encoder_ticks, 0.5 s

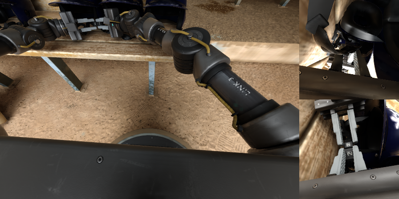R joints 90 -21 -108 27 3 22 -153, 717 301 53, 35 92 -18, 28 8 96, 18. L joints 92 58 -106 74 10 42 -161, 708 334 54, 52 -85 -10, 30 7 95, 22. Torso joints 73. Head 4 59. Camera 118 5 323, 51 3 -86, 7 -100 0
3077,1807,817,2353,2085,2298,311,18,3097,2703,844,2888,2162,2525,213,22,73,2091,2719

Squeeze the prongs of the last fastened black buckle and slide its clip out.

3078,1814,816,2357,2086,2300,310,0,3096,2715,846,2884,2165,2542,213,0,73,2091,2719
